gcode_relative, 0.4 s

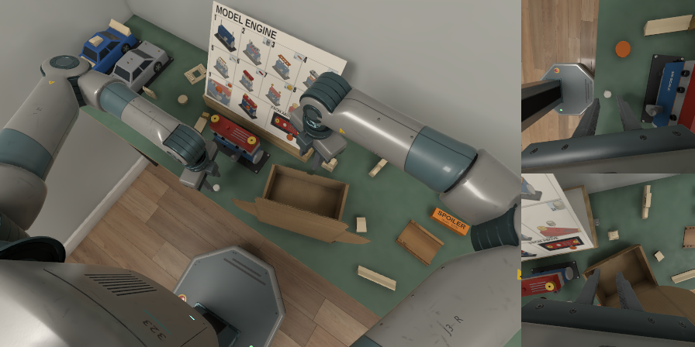R 558 -91 1041, 0 0 -100, -40 -92 0, 38. L 400 152 913, 0 0 -100, 99 16 0, 40. Base. Camera 270 -159 1698, 27 23 -94, 50 -86 -7

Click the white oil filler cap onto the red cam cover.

T2 G91 G1 X-0.8 Y2.2 Z-46.7
